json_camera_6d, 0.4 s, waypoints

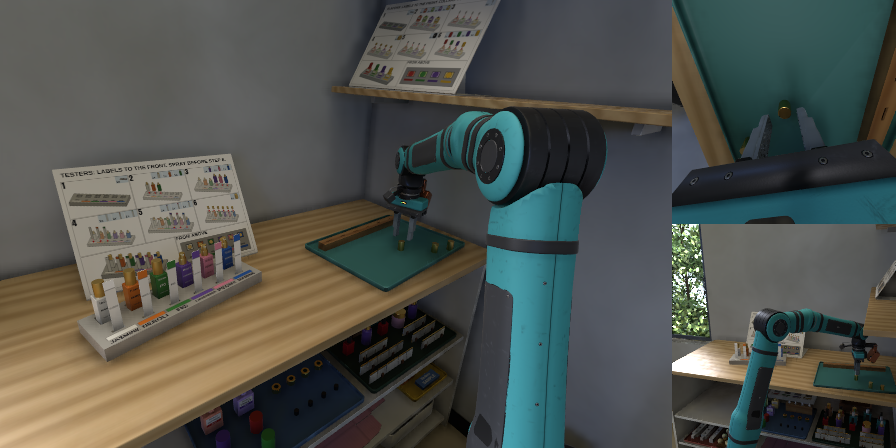R 204 30 1069, -5 92 38, -80 -27 54, 36. Camera 488, 5 -92 -38
{"arm": {"position": [0.204, 0.030, 1.069], "rotation": [-0.602, 0.278, -0.748, -0.797, -0.267, 0.542], "gripper": 0.036}}

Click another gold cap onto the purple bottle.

{"arm": {"position": [0.200, 0.058, 1.080], "rotation": [-0.602, 0.277, -0.749, -0.796, -0.275, 0.539], "gripper": 0.027}}
